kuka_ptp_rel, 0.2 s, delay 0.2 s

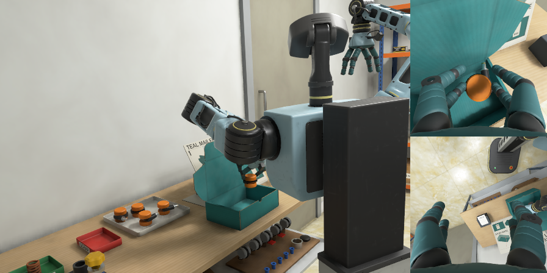R joints 21 142 9 91 -35 115 98, 284 -381 540, 0 0 -100, 0 100 0, 112, tips 19 -66 131, 19 66 131, -19 66 131, -19 -66 131. L joints 106 8 -120 107 -130 70 24, 515 -15 153, 71 0 -71, 0 -100 0, 43, tips 19 30 131, 19 -30 131, -19 -30 131, -19 31 131. Torso joints 709. Base. Camera -727 651 607, 91 -36 -20, -38 -92 -7

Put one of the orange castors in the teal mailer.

L: PTP_REL {A1 -1.46, A2 -0.59, A3 -2.14, A4 -1.63, A5 -1.92, A6 -1.76, A7 1.08}
L: GRIP(43.6)
